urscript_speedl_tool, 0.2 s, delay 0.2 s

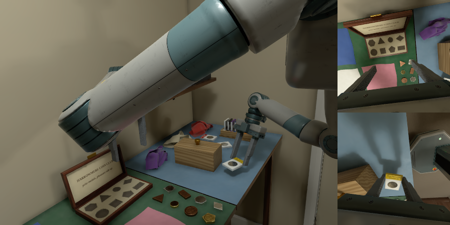R 264 527 946, -36 91 -19, 52 3 -85, 59. L -166 372 792, 0 100 0, 60 0 80, 128. Base. Camera 589, -2 30 95, 100 8 0

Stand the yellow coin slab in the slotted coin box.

speedl(in_tool([0.092, -0.049, -0.053, 0.24, 0.27, -0.55]), a=5) # right
rq_move(148) # right
speedl(in_tool([0.000, 0.000, 0.000, 0.00, 0.00, 0.00]), a=5) # left
rq_move(0) # left
set_base([0.000, 0.000, 0.00])
